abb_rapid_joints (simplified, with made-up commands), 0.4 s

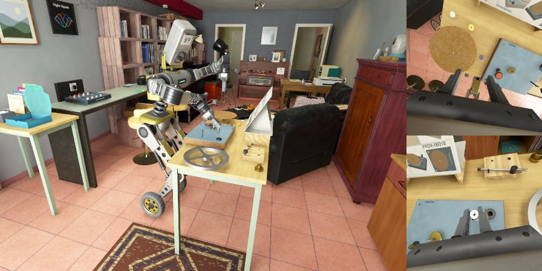R joints 90 42 -110 135 -148 70 89, 413 -81 129, 63 22 -74, 33 -95 0, 18. L joints 114 70 -87 125 -68 106 71, 320 270 292, 0 0 -100, 22 -98 0, 57. Torso joints 291. Base. Camera 837 -1321 581, -36 85 -37, 92 40 2
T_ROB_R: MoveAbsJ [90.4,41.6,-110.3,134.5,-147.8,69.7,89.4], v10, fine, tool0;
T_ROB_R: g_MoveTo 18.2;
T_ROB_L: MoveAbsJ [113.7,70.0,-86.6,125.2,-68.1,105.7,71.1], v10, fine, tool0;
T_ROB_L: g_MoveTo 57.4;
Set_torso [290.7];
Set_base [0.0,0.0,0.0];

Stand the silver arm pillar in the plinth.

T_ROB_R: MoveAbsJ [89.6,40.9,-110.6,135.1,-148.6,70.7,89.8], v20, fine, tool0;
T_ROB_R: g_MoveTo 8.5;
T_ROB_L: MoveAbsJ [113.7,70.0,-86.7,125.3,-68.1,105.7,71.1], v10, fine, tool0;
